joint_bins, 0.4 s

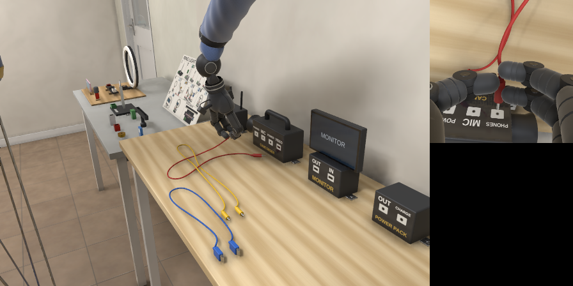R joints 78 61 -109 106 -57 -28 69, 696 -466 70, 24 -13 -96, 49 87 0, 0, tips 0 -14 158, 15 6 162, -15 11 160. Torso joints 889. Base. Camera -352 -1015 558, 79 46 -40, 48 -87 -5

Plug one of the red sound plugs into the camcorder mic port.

125 122 137 81 113 187 126 0 128 128 128 128 128 128 128 128 128 128 128 128 128
